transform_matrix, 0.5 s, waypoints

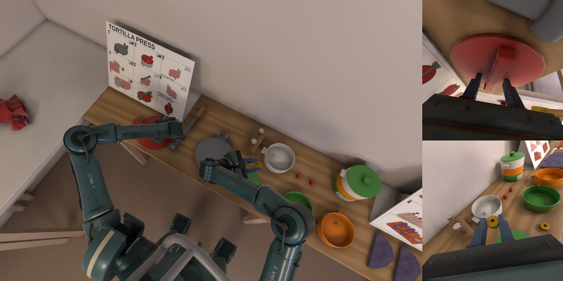R 496 -57 116, 58 -67 -47, -75 -66 0, 25. L 460 410 25, 1 67 -74, -100 2 1, 46. Base. Camera 217 4 923, 33 16 -93, 47 -88 2
right matrix: 0.309 -0.755 0.579 0.496 -0.351 -0.656 -0.668 -0.057 0.884 0.004 -0.468 0.116; gripper: 0.025
left matrix: -0.015 -1.000 0.007 0.460 -0.743 0.016 0.669 0.410 -0.669 0.005 -0.743 0.025; gripper: 0.046
base: 0.000 0.000 0.000

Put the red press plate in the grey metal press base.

right matrix: 0.308 -0.755 0.579 0.496 -0.351 -0.656 -0.668 -0.057 0.884 0.003 -0.467 0.116; gripper: 0.000
left matrix: -0.016 -1.000 0.007 0.461 -0.743 0.016 0.669 0.410 -0.669 0.006 -0.744 0.025; gripper: 0.008
